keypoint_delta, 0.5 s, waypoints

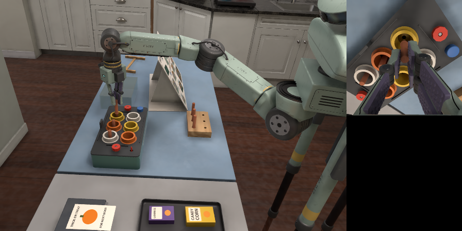R -203 558 931, 0 100 1, 69 -1 72, 10. Base. Camera 710, 3 55 83, 100 -5 0

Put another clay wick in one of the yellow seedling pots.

R500548501493500490507500506 B500500500
